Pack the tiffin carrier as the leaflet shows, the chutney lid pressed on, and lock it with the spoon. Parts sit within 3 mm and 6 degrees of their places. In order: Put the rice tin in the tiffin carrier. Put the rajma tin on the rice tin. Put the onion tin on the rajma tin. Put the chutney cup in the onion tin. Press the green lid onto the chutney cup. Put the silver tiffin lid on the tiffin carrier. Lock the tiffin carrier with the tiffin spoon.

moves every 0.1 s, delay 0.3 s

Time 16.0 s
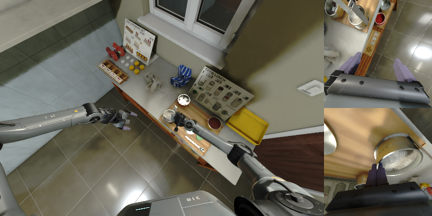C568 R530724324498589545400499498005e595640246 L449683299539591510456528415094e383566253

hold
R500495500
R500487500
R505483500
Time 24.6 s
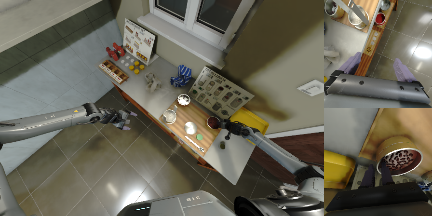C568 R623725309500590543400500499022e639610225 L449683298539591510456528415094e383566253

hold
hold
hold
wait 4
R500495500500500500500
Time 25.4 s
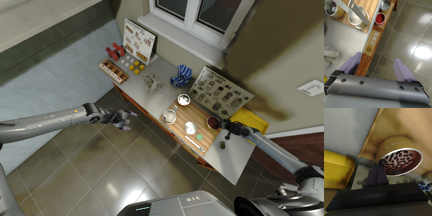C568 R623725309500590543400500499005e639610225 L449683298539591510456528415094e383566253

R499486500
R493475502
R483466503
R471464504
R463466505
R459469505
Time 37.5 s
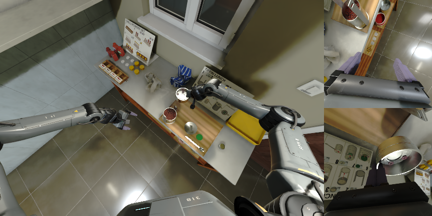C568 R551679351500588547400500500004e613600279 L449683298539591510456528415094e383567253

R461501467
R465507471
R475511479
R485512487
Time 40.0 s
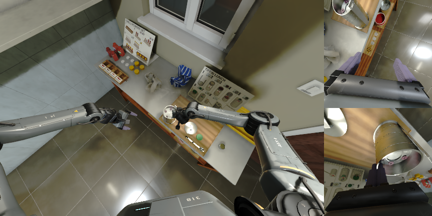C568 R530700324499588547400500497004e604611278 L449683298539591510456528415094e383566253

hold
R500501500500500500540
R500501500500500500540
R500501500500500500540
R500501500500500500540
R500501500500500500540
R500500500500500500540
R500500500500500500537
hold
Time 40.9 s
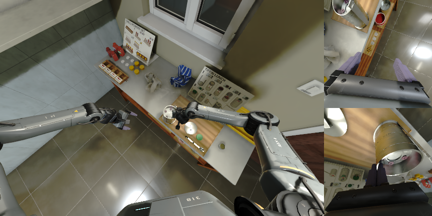C568 R530700324499588547400501497020e604611278 L449683298539591510456528415094e383566253

hold
hold
hold
hold
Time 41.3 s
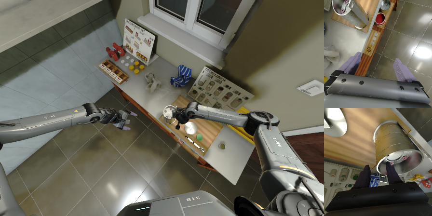C568 R530700324499588547400501497048e604611278 L449683298539591510456528415094e383566253

R500494500
R500484500
R500473500
R500463500e503492505
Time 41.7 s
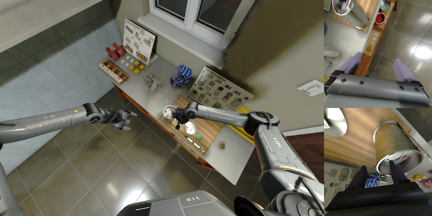C568 R530700324499588547400501497064e604611278 L449683298539591510456528415094e383566253

R500463500e500491507
R500471501e498493506
R500483500
hold
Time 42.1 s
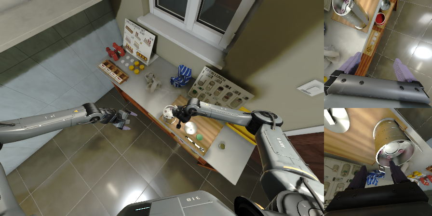C568 R530687324499588547400500497064e605608279 L449683298539591510456528415094e383567253

R499499500
hold
hold
hold
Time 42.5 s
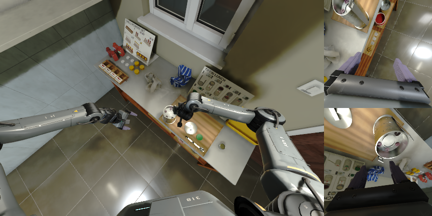C568 R530681324499588547400500497064e604607280 L449683298539591510456528415094e383566253

B497500503
B488502511
B475503523
B463504536
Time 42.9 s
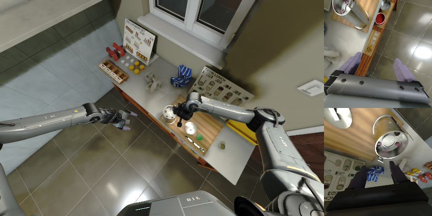C568 R530681324499588547400501497064e604607280 L448683298539591511457529415094e383566252

B453505546
B445506553
B440506557
B438506558
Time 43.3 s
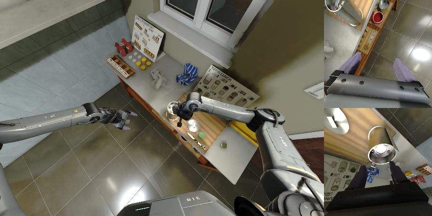C568 R523681317497588547400501493064e602607278 L443683288539591512460528413094e381567246

B440506557
B444505554
B451504547
B460504538
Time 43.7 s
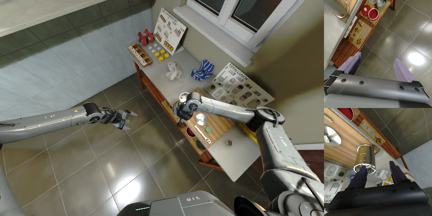C568 R528681319497588547400501493064e604607279 L448683291539591512460528413094e384566243

B472503528
B485502516
hold
hold
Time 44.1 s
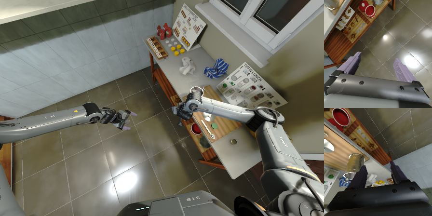C568 R529679322498588547400501496064e604604281 L448681296539591511458528414094e383564252

hold
hold
hold
hold
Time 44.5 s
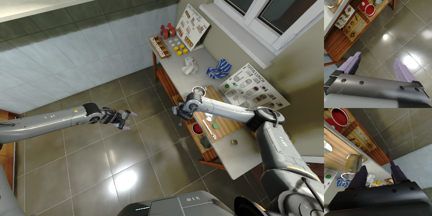C568 R528681322499588547400501498064e602607278 L446684297539591510456529415094e380567252

R509502495500501500500
R519505490500502500500
R532509483500504500500
R540512479500505500500
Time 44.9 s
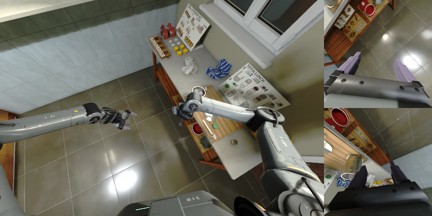C568 R529682321500588547400500498064e603607277 L446684297539591510456528415094e380567252

R544513477499506500500
R546513476499507500500e536486474
R546513476500508500500e534483473
R547514476500509500500
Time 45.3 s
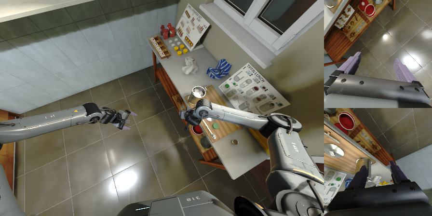C568 R545686312503589546400501506064e617605267 L446684297539591510456528415094e380567252

R546514475499510501500
R546513476499510501500
R546514476499509500500
R547514476500510500500
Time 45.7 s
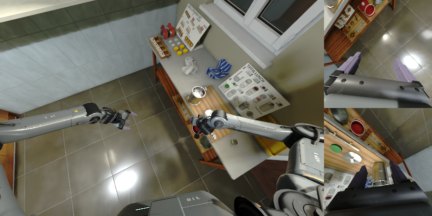C568 R566693301509589545402500519064e631598255 L446684297539591510456528415094e380567252

R546514476500510500500
R546514476499510500500
R546514477499510501500
R547515477500510501500
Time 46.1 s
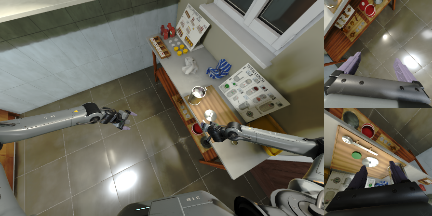C568 R589700290517589541407501536064e640590243 L446684297539591510456528415094e380567252

R546515476500510500500
R546515476500509500500
R546516477500509501500
R546516477500508500500
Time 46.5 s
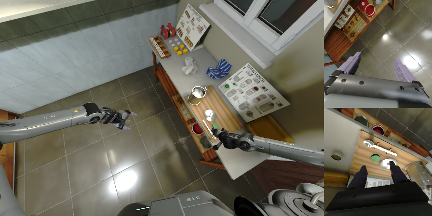C568 R609706279522590538413500550064e644584236 L446684297539591510456528415094e380567252

R545517478499507500500
R544518478499506500500
R543518480500505500500
R539518483500504500500
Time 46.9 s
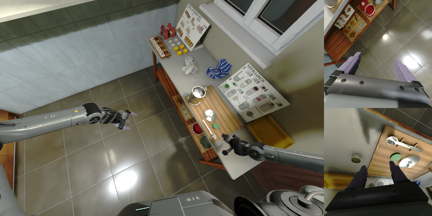C568 R627713271525590535419500559064e646581232 L446684297539591510456528415094e380567252

R529517490
R517513495
R508507498
hold
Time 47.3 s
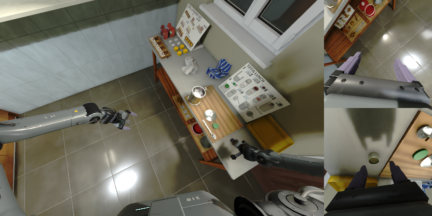C568 R644721264527590533422500563064e645583231 L446684297539591510456528415094e380567252

hold
hold
hold
R502507503
R504514506e495513509
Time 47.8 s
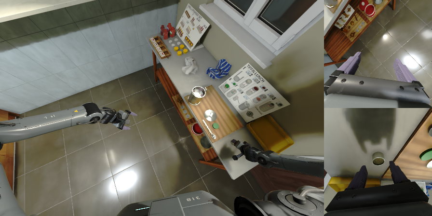C568 R646722263527590533422500563064e645584231 L446684297539591510456528415094e380567252

R504519507e494516508
R505519509e493518507
R505518505
R503513506
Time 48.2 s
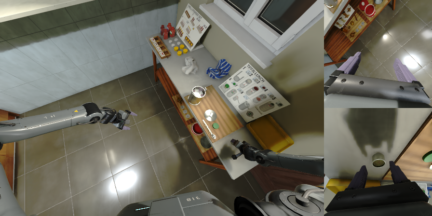C568 R647727266527590534422500563064e643589233 L446684297539591510456528415094e380567252

R502507502
R501502500
hold
R500500500
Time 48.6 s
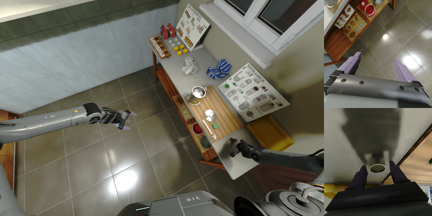C568 R649734267527590533422500563064e641595235 L446684297539591510456528415094e380567252

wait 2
R500500500500500500460
R500500500500500500460
R500500500500500500460
R500500500500500500460
R500500500500500500460
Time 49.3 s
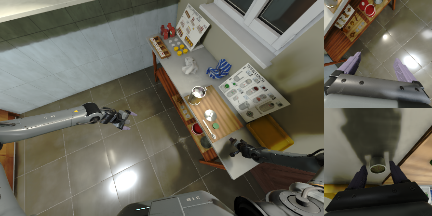C568 R649734267527590533422500563054e641595235 L446684297539591510456528415094e380567252

R500500500500500500490
R500496501500500500490
R499489502500500500490
R494482508
R487480519
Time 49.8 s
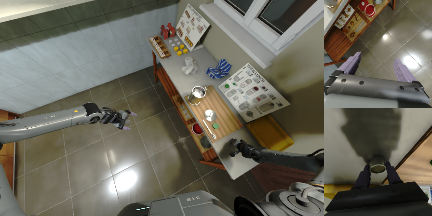C568 R649733267527590533422500563045e641594235 L446684297539591510456528415094e380567252

R479479530
R474477536
R472477539
R471478540
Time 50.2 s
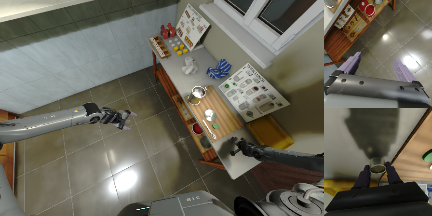C568 R645726273527590533422500563044e643588235 L446684297539591510456528415094e380567252

R471478540
R471478540
R470479541
R470479541e491505521
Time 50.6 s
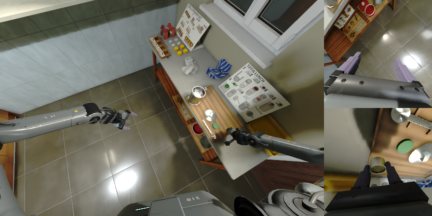C568 R632716290527590533422500563044e643586239 L446684297539591510456528415094e380567252

R470479541
R471480541
R471481540
R470481541
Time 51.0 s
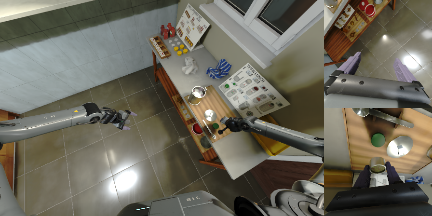C568 R617705310527590533422500563044e639589247 L446684297539591510456528415094e380567252

R470481542
R470482542
R470482541e473506532
R469483541
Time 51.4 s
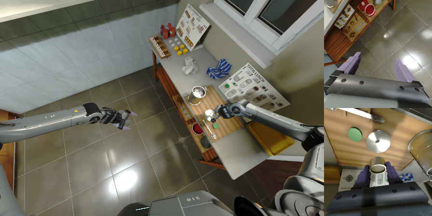C568 R606698326527590533422500563044e631594258 L446684297539591510456528415094e380567252

R469483543
R469485542
R470488541
R471492540
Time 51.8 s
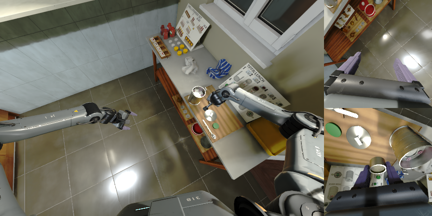C568 R591689347527590533423500563044e618596272 L446684297539591510456528415094e380567252

R476497533e464500522
R484504522e473499515
R493507511
R497504503
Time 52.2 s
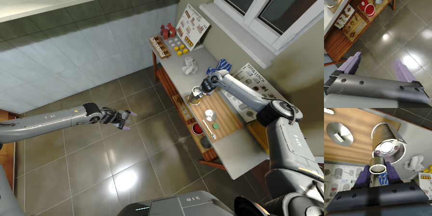C568 R578685363527591533423500563044e601597283 L446684297539591510456528415094e380567252

hold
hold
hold
hold
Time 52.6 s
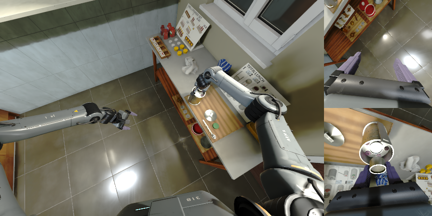C568 R576687366527590533422500563044e597598285 L446684297539591510456528415094e380567252

R500509500
R500519500
R499527499
R500530500501501500500
R500526500
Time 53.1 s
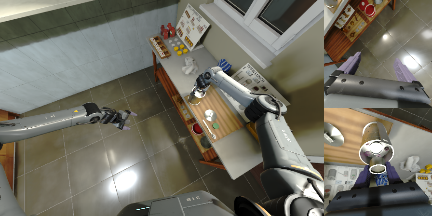C568 R576692366527590533423500563044e595600285 L446684297539591510456528415094e380567252

R500518500500500500500
R500512500
R501508500
R500504500
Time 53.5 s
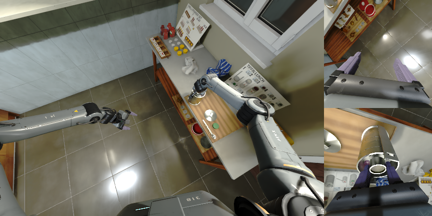C568 R576703366528590533423500564044e590605285 L446684297539591510456528415094e380567252

hold
hold
hold
hold
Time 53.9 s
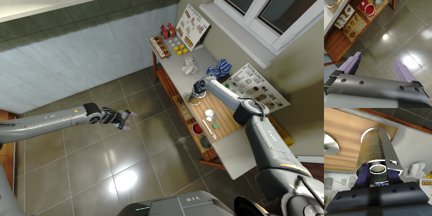C568 R576705366528590533423500564044e589606284 L446684297539591510456528415094e380567252

R500500500500500500515
hold
hold
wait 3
R500495500
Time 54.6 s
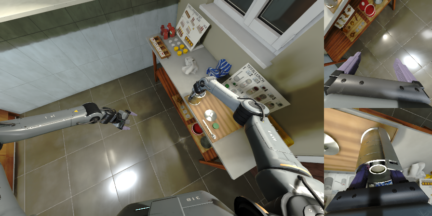C568 R576705366528590533423500564059e589606284 L446684297539591510456528415094e380567252

R500487500
R500479500
R501475500e512487502
R503475495500499500500
R508477486500498500500
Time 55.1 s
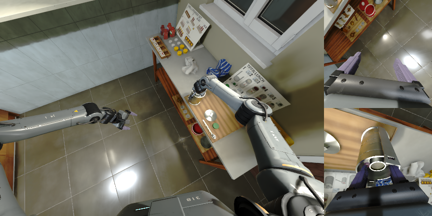C568 R576698366528590533423500564059e592604284 L446684297539591510456528415094e380567252

R514486474500496500500
R520496464499494500500
R523506458499493500500
R524512456500493500500e541494469
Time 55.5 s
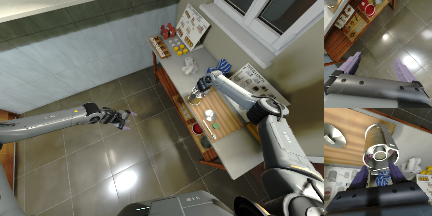C568 R581690358526590535420500560059e604599281 L446684297539591510456528415094e380567252

R524516456500492500500e537492469
R523518458500491501500e533491469
R522520458500491501500
R522521458500491500500
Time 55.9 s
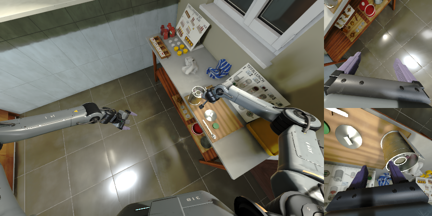C568 R590694341523590537414500552059e622596268 L446684297539591510456528415094e380567252

R522522459500491500500
R522523460500491501500
R523524461500492500500
R522525461500493500500
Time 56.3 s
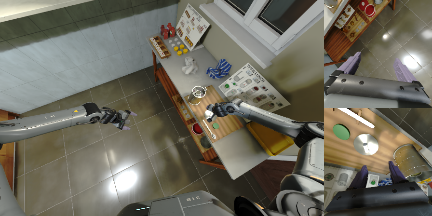C568 R601705321516590540407500538059e633593254 L446684297539591510456528415094e380567252

R521526463500494500500
R521526465500495500500
R517523472
R512518482e499504499
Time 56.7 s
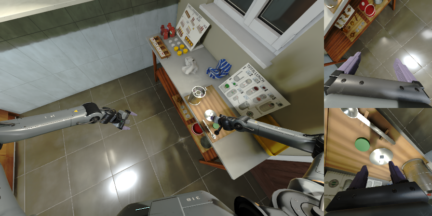C568 R611716304513590541404501528059e639592245 L446684297539591510456528415094e380567252

R506511491
R502504498
hold
hold
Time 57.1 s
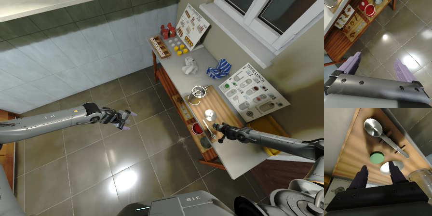C568 R615722297512590542404500527059e639593243 L446684297539591510456528415094e380567252

R500500500
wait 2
R501507503500500500508
R502514507
R501519509
R502519509
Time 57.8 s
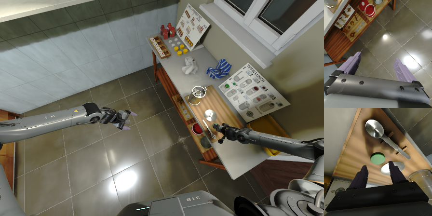C568 R616724298512590541404500527059e638594244 L446684297539591510456528415094e380567252

R502517508
R502514506
R501508503
hold
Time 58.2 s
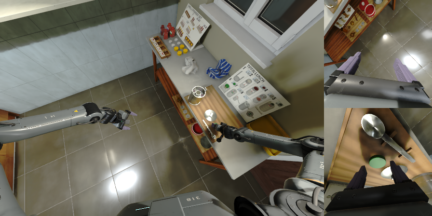C568 R616732301512590541404500527067e634601247 L446684297539591510456528415094e380567252

hold
hold
hold
R500500500500500501460
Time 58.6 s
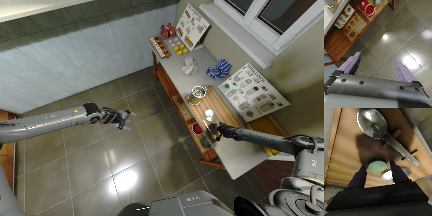C568 R617734302512590541404500527067e633603247 L446684297539591510456528415094e380567252

R500500500500500501460
R500500500500500500460
hold
hold
R500500500500500500460
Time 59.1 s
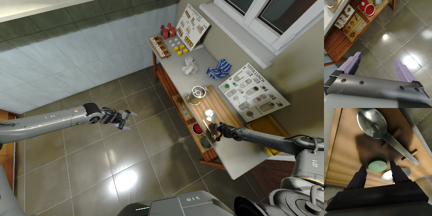C568 R617734302511590541404500527067e633602247 L446684297539591510456528415094e380567252

R500500500500500500490
R500500500500500500490
R500495501500500500490
R500486501
R498476506
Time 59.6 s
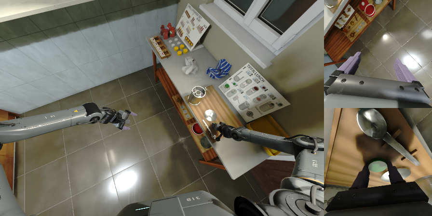C568 R617734302511590541404500527052e633603247 L446684297539591510456528415094e380567252

R492469514500499500500
R485465524
R481465530500499500500
R479468533500499500500e498490512
